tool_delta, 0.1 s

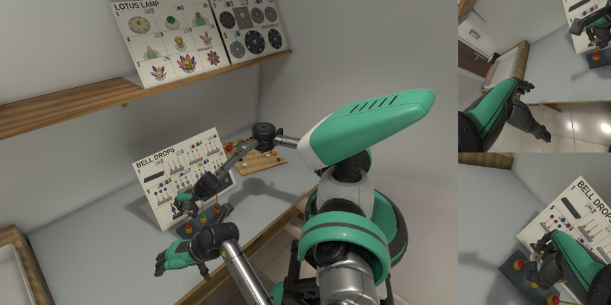R -159 775 716, -1 100 0, -86 -1 52, 9, tips 17 30 106, 18 64 108, 6 45 63, -10 43 56, -22 42 50. L -112 652 411, 1 100 -1, 95 -1 -31, 96, tips 15 12 123, 21 -106 124, 4 -106 125, -13 -107 122, -28 -104 102. Base. Camera 883, 0 56 83, 100 0 0

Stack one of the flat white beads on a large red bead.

R500500533500500500491t499502499i501494497m500500500r500499500l500500500 L500500500
